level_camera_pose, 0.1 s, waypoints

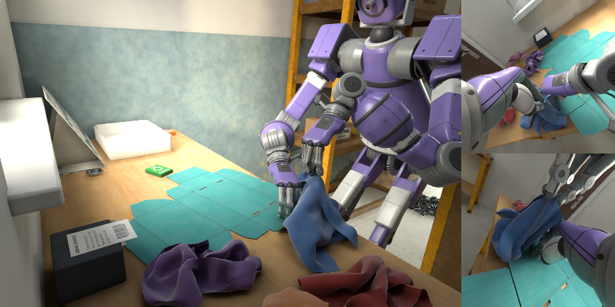R 165 399 677, 2 94 -34, 7 -34 -94, 0, tips 13 50 121, 22 46 124, 4 51 124, -13 51 122. L 214 280 700, 0 100 0, 74 0 67, 1, tips 14 -37 124, 20 -52 126, 9 -54 128, -13 -47 121. Base. Camera 1155, 1 33 94, 100 -2 0
R541600419502594466507466406000t500500500i500500500m500500500r500500500 L553570425500600500574500567001t500500500i500500500m500500500r500500500 B500500500

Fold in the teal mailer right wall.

R542605421502595470507469405000t506521488i497486493m501491496 L553569425500600501574500567000t505471486i499518491m496516492r500499501
